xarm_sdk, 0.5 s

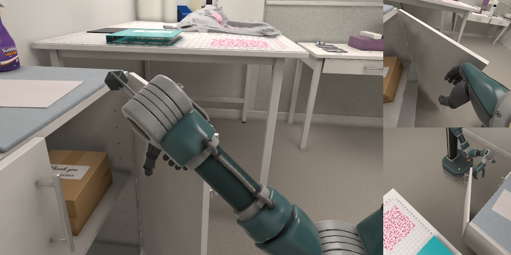R 576 -374 777, 37 -21 -90, -48 -88 1, 44, tips 15 17 125, 21 76 125, 4 76 126, -12 77 122, -27 79 110. Camera 456 111 1079, 11 -91 -41, -99 -12 2
arm.set_servo_cartesian([576.3, -373.8, 776.7, 179.6, -25.5, -28.6])
arm.set_gripper_position(387)
arm.move_thumb(14.5, 17.4, 124.6)
arm.move_index(21.4, 76.1, 125.5)
arm.move_middle(4.3, 76.1, 125.5)
arm.move_ring(-12.3, 76.7, 121.9)
arm.move_little(-27.2, 78.8, 109.6)

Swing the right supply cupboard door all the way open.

arm.set_servo_cartesian([491.2, -442.1, 777.5, 179.9, -28.3, -28.2])
arm.set_gripper_position(388)
arm.move_thumb(14.5, 17.8, 124.6)
arm.move_index(21.4, 76.3, 125.5)
arm.move_middle(4.3, 76.8, 125.5)
arm.move_ring(-12.3, 76.9, 122.0)
arm.move_little(-27.1, 78.8, 109.6)
